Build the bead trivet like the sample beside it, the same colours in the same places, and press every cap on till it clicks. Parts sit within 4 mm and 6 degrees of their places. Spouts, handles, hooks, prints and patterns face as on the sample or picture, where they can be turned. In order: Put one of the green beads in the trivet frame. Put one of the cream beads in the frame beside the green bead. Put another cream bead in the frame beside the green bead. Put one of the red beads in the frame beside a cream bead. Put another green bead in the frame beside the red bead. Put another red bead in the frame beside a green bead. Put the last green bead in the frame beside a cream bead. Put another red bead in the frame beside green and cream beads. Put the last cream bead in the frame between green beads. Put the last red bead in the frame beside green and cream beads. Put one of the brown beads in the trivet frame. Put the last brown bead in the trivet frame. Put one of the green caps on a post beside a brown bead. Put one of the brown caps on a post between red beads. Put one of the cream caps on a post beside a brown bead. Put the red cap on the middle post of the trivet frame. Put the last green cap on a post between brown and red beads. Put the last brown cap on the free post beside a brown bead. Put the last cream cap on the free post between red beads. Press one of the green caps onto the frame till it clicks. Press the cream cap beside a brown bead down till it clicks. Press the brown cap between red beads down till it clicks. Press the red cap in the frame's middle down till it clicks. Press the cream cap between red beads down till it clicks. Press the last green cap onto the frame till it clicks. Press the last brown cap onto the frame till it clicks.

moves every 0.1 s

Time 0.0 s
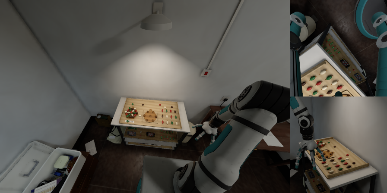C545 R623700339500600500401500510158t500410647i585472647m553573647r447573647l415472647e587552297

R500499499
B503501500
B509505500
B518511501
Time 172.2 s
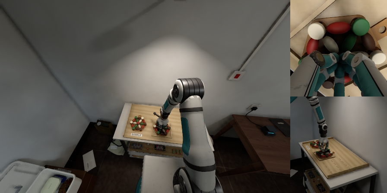C545 R540721367500600500599500489009t500488647i511497648m507511648r494511648l490497647e543566325

R466497502i499499499l500499500
R466500502
R474502502
R485504502l501500499
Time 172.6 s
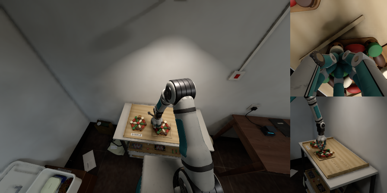C545 R526721369500600500599500490008t500488647i511496647m507510647r493510648l489496647e535567325

R495507500
R500509499
R501511499
R501513499m500499500r502498498
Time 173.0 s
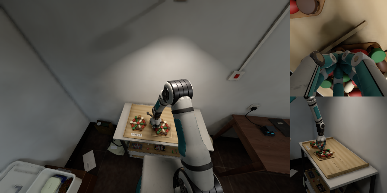C545 R524723370500600500599500489008t500488647i510496646m506510646r492510648l488496647e534569326

R501516499
Rr503497497
R501516498i502501501m501498501l503501499
Rr504497497
Rr505496497l504501499
Rm502498501
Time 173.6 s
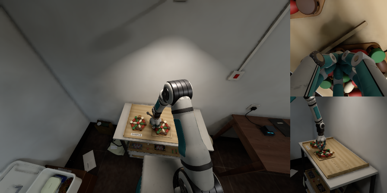C545 R524723371500600501599500489009t500488647i510496646m506510646r491511647l487496647e533569327

R501510498l505501499
R501500498r506495496
R503494494i502501501
R506493487i500501500r501498499l502501499
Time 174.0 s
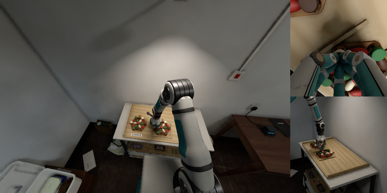C545 R524721369500600500599500489007t500488647i512496647m508510648r495509646l490496647e534567324

R511494475m498499499r499500500l500501499
R515497466i498500499r499500501
R515500466m498499499
R512502474
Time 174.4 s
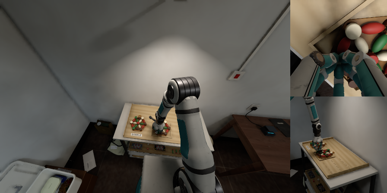C545 R530721355499600500599501490008t500488647i512496647m508510648r493510647l488496647e537562321

R507504485l501500500
R503507494
R501509498
R500511498
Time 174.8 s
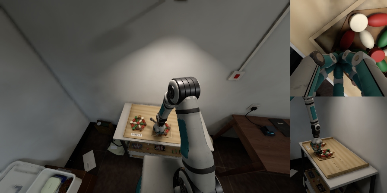C545 R531723353500600501599500489007t500488647i511496647m507509647r493509647l488496647e537563322

R500513498i499501500l502501499
R500516498
R501517498l503502499
Rm499499500
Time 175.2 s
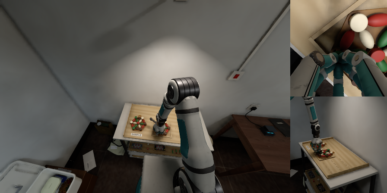C545 R531723354500600501599500490007t500488647i511496647m507509647r493509646l488495647e537563323

Rt500502499i499502500
Rl504502498
Rl504503498
Rm498499500r502500500l505503498
R500514498t500503499
R501504498i498503500
R503496498t500502499l506503498
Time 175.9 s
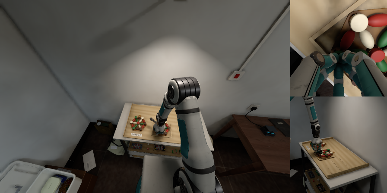C545 R531722353500600500599500490007t500488647i511497647m507510647r493510647l489496647e537563322

R511494497t500501499m498498499l506503497
R521494496i499500499m499498499r500499499l502500499
R532496494m499499499l500500499
R537499494t500501500
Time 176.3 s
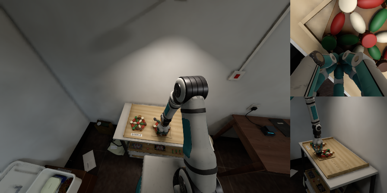C545 R539720352499600500599501490008t500488647i511497647m507510648r493510647l489497647e543561321

R532501496
R521503497l501500500
R510506498r501499500
R503509498
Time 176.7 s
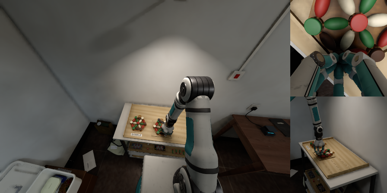C545 R549722351499600500599501489008t500488647i511497647m507510647r493510647l488496647e549562322

R501510499
R500512499m500499500l502501499
R500514499
R500516499l503501499
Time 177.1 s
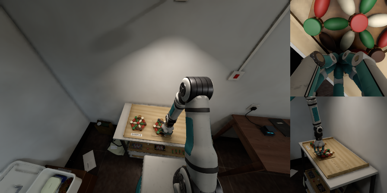C545 R549723352500600501599501490008t500488647i511496646m507510647r493510647l488496647e549562324

Rt500502499m500498500
Rr502498499
Rl504501499
Rl504502498
R501512499t500500498i502500500m501500500r500500498l502501498
R501499499t500495498i506498500m504503500r498503498l498500498
R502487499t500491498i511497500m507507500r495507498l493498498
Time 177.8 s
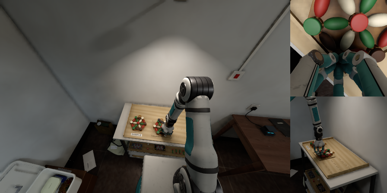C545 R549722351500600500599500490010t500487646i512496646m508510646r492510646l488496646e549562322

R509481499t500489500i512496500m508510500r493509500l489497500
R518480498t500489501i511496500m507511500r493510501l487496501
R528482497t500489502i510497501m506510501r493510502l488496502
R536481498t500489501i510497501m506510501r493510501l488496501
